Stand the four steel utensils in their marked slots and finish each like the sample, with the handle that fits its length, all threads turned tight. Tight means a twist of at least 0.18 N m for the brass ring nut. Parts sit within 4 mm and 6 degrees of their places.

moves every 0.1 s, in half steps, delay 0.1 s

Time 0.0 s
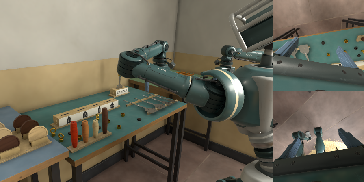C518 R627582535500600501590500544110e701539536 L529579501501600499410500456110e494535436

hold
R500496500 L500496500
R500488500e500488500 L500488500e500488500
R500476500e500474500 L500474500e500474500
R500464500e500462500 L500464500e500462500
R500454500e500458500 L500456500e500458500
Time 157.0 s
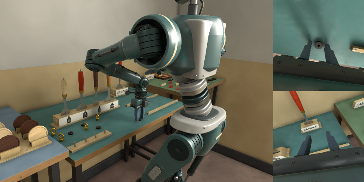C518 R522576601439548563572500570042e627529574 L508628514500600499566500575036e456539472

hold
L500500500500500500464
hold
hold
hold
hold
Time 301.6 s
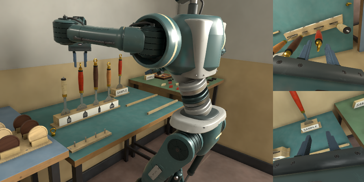C518 R522576601439548563572500570042e627529574 L427556515501600500410500457039e436508441

L500498500502382499500
L500500500502384499500e499496498
L500502500500384500500
L500500500500382500500
L500500500500382500500e500498500
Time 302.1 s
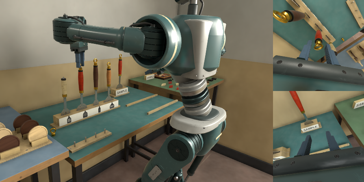C518 R522576601439548563572500570042e627529574 L427555515501600500498500400039e436508441

L498500501502382499500
L501500502502382499500e500494500
L500500500500382500500
L500498500500390500500
L500500500500432500500
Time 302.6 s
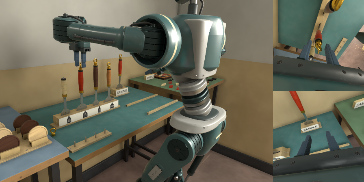C518 R522576601439548563572500570042e627529574 L427555515500600500589500454039e436507441

L500502500500476500500
hold
L500500500
L500500500500500500461
L500500500500504500500
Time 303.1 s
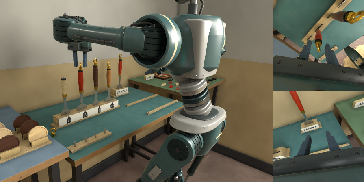C518 R522576601439548563572500570042e627529574 L427556515500600500598500482039e436507441

L500500500500514500500
L500500500500554500500e500496500
L500500500500594500500
L500500500498614501500
L500500500498618501500e501502502
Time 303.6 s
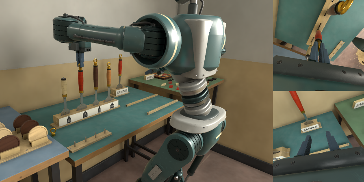C518 R522576601439548563572500570042e627529574 L427556515500600500585500447006e436507441

L500500500500618500500
L499500498500618500500
L499500498500618500500e500496500
L500500500500612500500
L500500500501586502500
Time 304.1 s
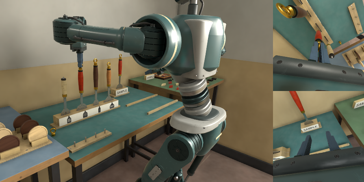C518 R522576601439548563572500570042e627529574 L427556515501600500490500400006e436508441

L500500500501556502500
L500500500500542500500
L500500500500540500500
L500500500500538500500
L500500500500544500500
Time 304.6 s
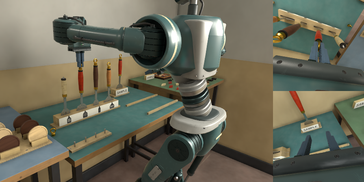C518 R522576601439548563572500570042e627529574 L427556514501600500437500422006e436508441

L500500500501572502500e499498498
L500500500501600502500
L498500501500614500500
L498500501500618500500e501496502
L500500500500618500500
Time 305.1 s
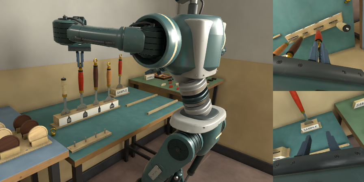C518 R522576601439548563572500570042e627529574 L427556514501600500401501485006e436509441

L500500500500612500500
L500500500500586500500
L500500500500496500500
hold
hold
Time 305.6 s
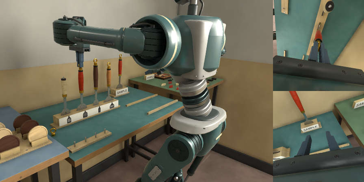C518 R522576601439548563572500570042e627529574 L427556514501600500415501552006e436509441

hold
hold
L500500500500526500500
L500500500500548500500
L500500500500538500500
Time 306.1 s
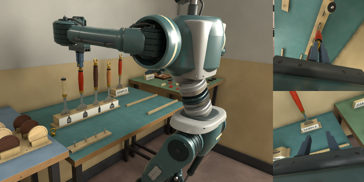C518 R522576601439548563572500570042e627529574 L427556514501600500418501557006e436509441

hold
hold
hold
L500500500500502500518
hold
hold
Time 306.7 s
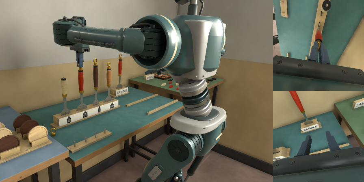C518 R522576601439548563572500570042e627529574 L427556514501600500425501566007e436510441

hold
hold
hold
L500488500
L500470500e502480499
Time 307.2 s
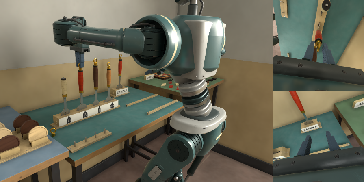C518 R522576601439548563572500570042e627529574 L427556514501600500425501566024e436510441

L499458494e501476497
L495458485500502500500e500478489
L488472464500504500500
L480490441500506500500
L475516424500508500500
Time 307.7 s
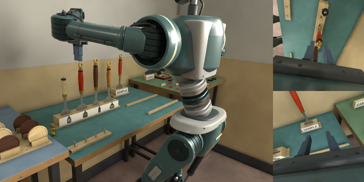C518 R522576601439549563572500570042e627529574 L426547509500600500427500568024e436505438

L473542420500508500500
L472560423500510500500
L473568429500510500500
L475574434500508500500
L478580440500508500500e505522443
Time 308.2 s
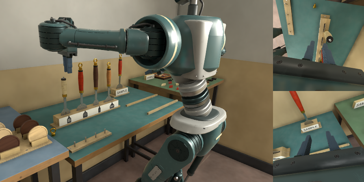C518 R522576601439548563572500570042e627529574 L419560488500600501433500574024e434512417

L477582444500510500500
L476582447500510500500
L477586449498508501500
L479588452498508501500
L479590457500510500500
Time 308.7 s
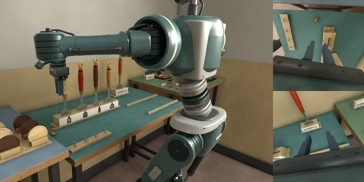C518 R522576601439548563572500570042e627529574 L413583473500600500439500579024e437519404

L480590459500510500500
L482592464500508500500
L482592469500508500500
L486582478500508500500e502522505
L492564488e499512512
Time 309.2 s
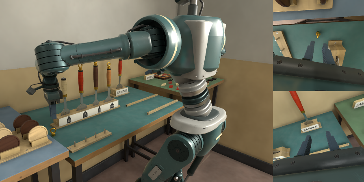C518 R522576601439548563572500570042e627529574 L408608463501600500446501584024e439527400

L497538497501502502500e500510509
L500514500
hold
hold
hold
L500514500500508500500
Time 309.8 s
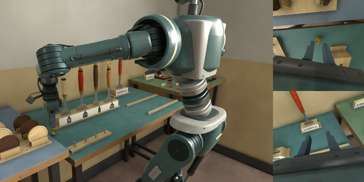C518 R522576601439548563572500570042e627529574 L407615462500600500447500585024e439529402

L500530500500514500500
L500542500499510498500
L499542498500504500500
L499526498
L500510500
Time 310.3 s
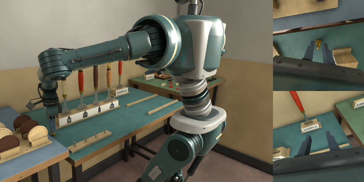C518 R522576601439548563572500570042e627529574 L407623462501600500453500589024e439533404

hold
hold
L500498500500500500476
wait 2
L500500500
hold
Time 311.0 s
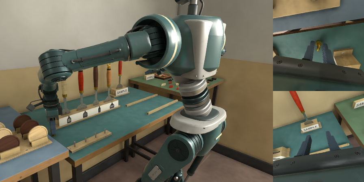C518 R522576601439548563572500570042e627529574 L407624462500600500454500589024e439533405

hold
hold
hold
hold
hold
